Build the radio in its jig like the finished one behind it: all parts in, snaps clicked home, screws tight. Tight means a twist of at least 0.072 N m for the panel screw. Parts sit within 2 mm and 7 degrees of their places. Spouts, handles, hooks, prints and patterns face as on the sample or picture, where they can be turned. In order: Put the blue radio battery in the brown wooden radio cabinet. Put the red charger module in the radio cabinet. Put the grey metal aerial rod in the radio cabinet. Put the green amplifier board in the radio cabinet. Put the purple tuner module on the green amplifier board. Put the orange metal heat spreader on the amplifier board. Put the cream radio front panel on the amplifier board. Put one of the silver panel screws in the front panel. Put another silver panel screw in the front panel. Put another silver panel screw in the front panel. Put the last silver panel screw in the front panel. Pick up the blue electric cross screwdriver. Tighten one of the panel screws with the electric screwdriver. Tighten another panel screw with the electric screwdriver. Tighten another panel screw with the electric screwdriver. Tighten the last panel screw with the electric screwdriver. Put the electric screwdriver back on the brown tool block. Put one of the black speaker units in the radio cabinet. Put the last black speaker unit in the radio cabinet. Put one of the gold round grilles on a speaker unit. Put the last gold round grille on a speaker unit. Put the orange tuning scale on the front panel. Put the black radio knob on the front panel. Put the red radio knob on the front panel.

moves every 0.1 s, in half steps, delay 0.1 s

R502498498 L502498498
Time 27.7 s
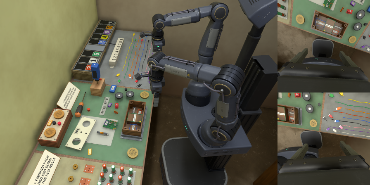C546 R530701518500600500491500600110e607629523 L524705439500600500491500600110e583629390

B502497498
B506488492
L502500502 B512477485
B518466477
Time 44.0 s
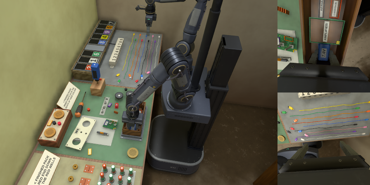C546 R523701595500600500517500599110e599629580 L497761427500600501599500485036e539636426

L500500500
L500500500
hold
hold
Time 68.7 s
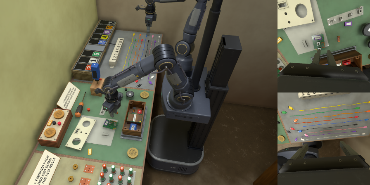C546 R523701595500600500517500599110e599629580 L467745439500600500546500589022e529638434

L481510484500474500500
L487508489500482500500
L493506493500490500500
L496506496500494502500
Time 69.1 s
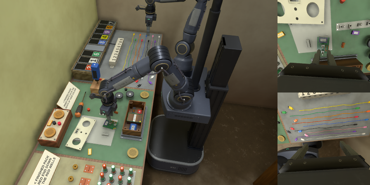C546 R523701595500600500517500599110e599629580 L464747437501600500533500594022e526639434

L498504498500496502500
L500502498
hold
L502500500
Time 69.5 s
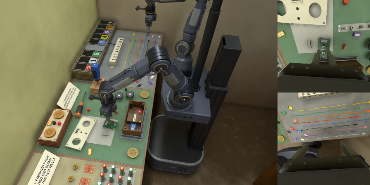C546 R523701595500600500517500599110e599629580 L463748436500600500531500595022e525640434

hold
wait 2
L502512500500500500506
L502528502
L502544500
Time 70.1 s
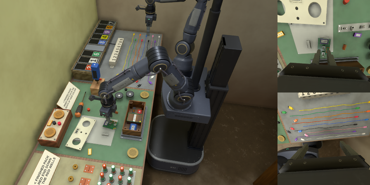C546 R523701595500600500517500599110e599629580 L463750436500600500531500595022e524640434

L502552500
L502542500
L502526500
L502514500
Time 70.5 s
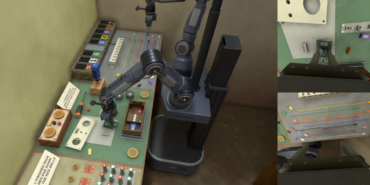C546 R523701595500600500517500599110e599629580 L463760437500600500531500595028e518645434

L502508500
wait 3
L502498500500500500472
hold
hold
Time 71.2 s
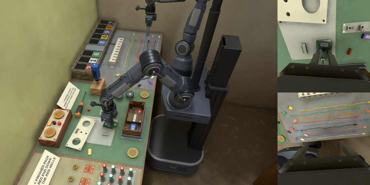C546 R523701595500600500517500599110e599629580 L463761437500600500531500595028e517645434

hold
hold
hold
hold
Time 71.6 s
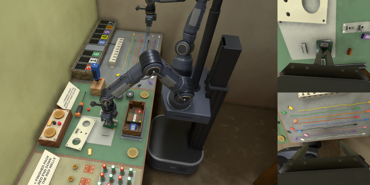C546 R523701595500600500517500599110e599629580 L463761437500600500531500595012e517645434

hold
L502494500
L502488500
L506470501
L512448501500498500500
L528434505500496500500
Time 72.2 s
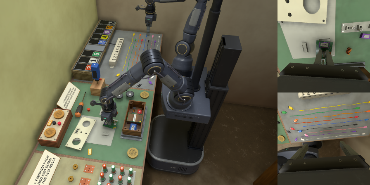C546 R523701595500600500517500599110e599629580 L464757437500600500531500595012e521642434

L551430511500494500500
L573438515500492500500
L589454518500488500500
L595474519500488498500
